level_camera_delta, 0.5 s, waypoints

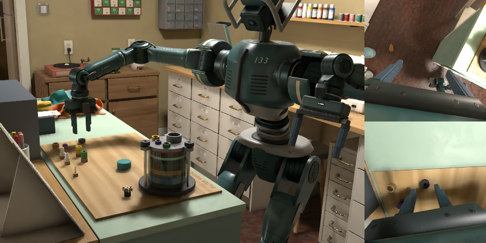R -380 510 1666, 0 100 1, 77 -1 64, 46. L 335 354 1051, -25 94 -24, -69 0 72, 110. Base. Camera 575, 1 27 96, 100 -2 0

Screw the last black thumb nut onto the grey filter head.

R499540501500500500497 L500500500
